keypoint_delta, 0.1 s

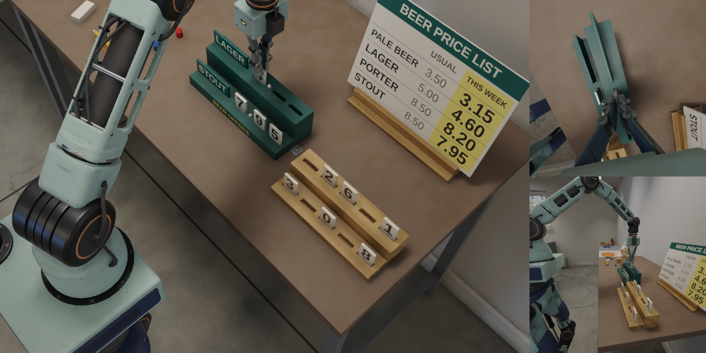R 5 1015 931, -1 100 -1, 74 1 67, 5. Base. Camera 1145, 1 84 54, 100 -1 0

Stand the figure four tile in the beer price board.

R500500500489499490511500510
